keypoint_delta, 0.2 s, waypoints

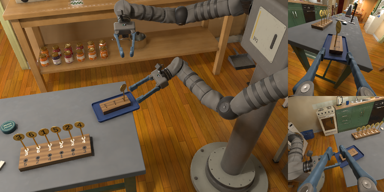R -90 639 949, 9 42 -90, -99 0 -10, 25. L -55 829 879, -85 34 -40, -42 0 91, 76. Camera 1693, -1 69 72, 100 2 0

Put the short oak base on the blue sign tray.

R500500500 L519515510500499497501499498
